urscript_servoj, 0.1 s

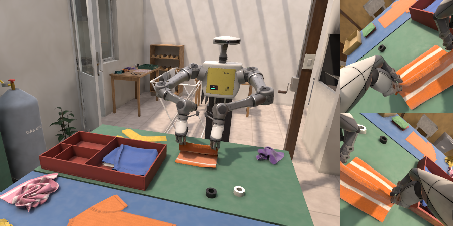R joints 67 40 -70 85 58 -73 61, 740 -146 911, -27 0 -96, 96 0 -27, 0, tips 17 42 135, 26 56 136, 7 56 135, -11 51 131. L joints 76 31 -81 80 63 -69 70, 741 44 910, -27 0 -96, -96 0 27, 0, tips 17 -39 135, 26 -54 136, 7 -55 135, -11 -51 131. Torso joints 750. Base. Camera 2061 149 1595, -90 -26 -34, -29 96 2
servoj([1.1701, 0.6964, -1.2145, 1.4906, 1.0163, -1.2750, 1.0689]) # right
rq_move(255) # right
set_thumb([0.017, 0.042, 0.135]) # right
set_index([0.026, 0.056, 0.136]) # right
set_middle([0.007, 0.056, 0.135]) # right
set_ring([-0.011, 0.051, 0.131]) # right
servoj([1.3348, 0.5348, -1.4122, 1.3916, 1.0954, -1.2079, 1.2229]) # left
rq_move(255) # left
set_thumb([0.017, -0.039, 0.135]) # left
set_index([0.026, -0.054, 0.136]) # left
set_middle([0.007, -0.055, 0.135]) # left
set_ring([-0.011, -0.051, 0.131]) # left
set_torso([0.750])
set_base([0.000, 0.000, 0.0000])

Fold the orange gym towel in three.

servoj([1.1780, 0.6718, -1.2162, 1.4333, 1.0466, -1.2748, 1.0323]) # right
set_thumb([0.022, 0.078, 0.117]) # right
set_index([0.019, 0.034, 0.126]) # right
set_middle([0.006, 0.045, 0.130]) # right
set_ring([-0.011, 0.052, 0.131]) # right
servoj([1.3337, 0.5130, -1.4100, 1.3391, 1.1205, -1.2005, 1.1862]) # left
set_thumb([0.022, -0.076, 0.117]) # left
set_index([0.019, -0.034, 0.126]) # left
set_middle([0.006, -0.044, 0.130]) # left
set_ring([-0.011, -0.052, 0.131]) # left
set_base([0.000, 0.000, 0.0001])
